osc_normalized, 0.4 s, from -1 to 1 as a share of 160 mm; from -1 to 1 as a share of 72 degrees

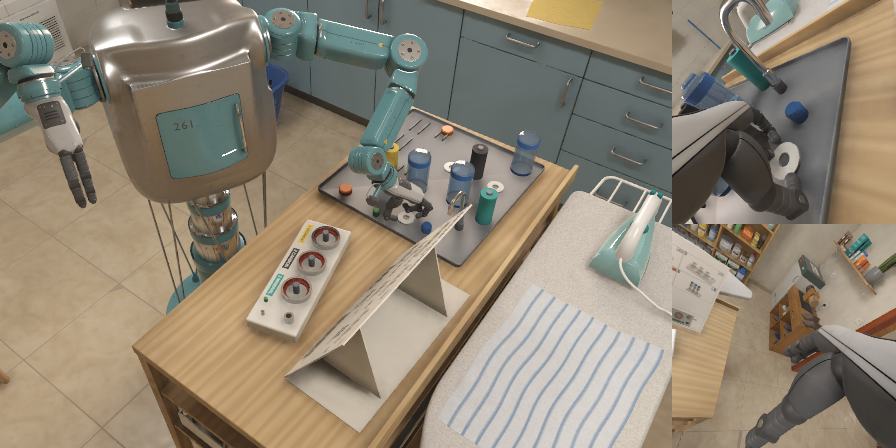R 442 -273 443, 0 0 -100, 100 0 0, 96, tips 15 -12 123, 21 106 124, 4 106 125. L 402 413 2, 0 0 -100, -30 -95 0, 28, tips 16 -17 107, 16 -77 108, 6 -43 75. Base. Camera 1342 -221 1142, -63 29 -72, 43 90 0

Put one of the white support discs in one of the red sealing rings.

[0.000, 0.000, 0.000, 0.000, 0.000, 0.000, -1.00, 0.000, 0.000, 0.000, 0.000, 0.000, 0.000, 0.000, 0.000, 0.000, 0.000, 0.000, 0.000, 0.000, 0.000, 0.000, 0.66, 0.007, -0.063, -0.003, 0.008, 0.058, 0.001, 0.000, 0.000, 0.000, 0.000, 0.000, 0.000]
